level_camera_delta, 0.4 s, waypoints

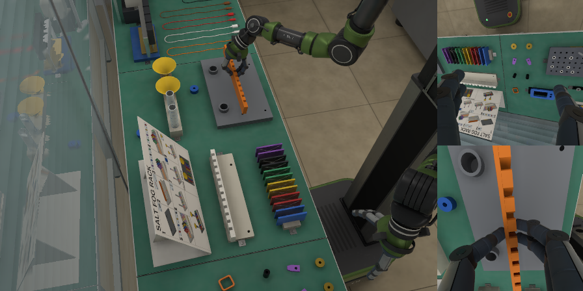R 62 1186 1165, -5 100 -1, 98 5 21, 9, tips 0 -13 144, 12 14 146, -12 14 146. L 354 927 344, -18 96 22, 5 23 -97, 126, tips 0 75 145, 12 -74 147, -12 -74 147. Base. Camera 1299, 0 83 56, 100 0 0

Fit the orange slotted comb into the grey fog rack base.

R500526513502501494491t500527485i500475487m500474487 L500500500 B501499500
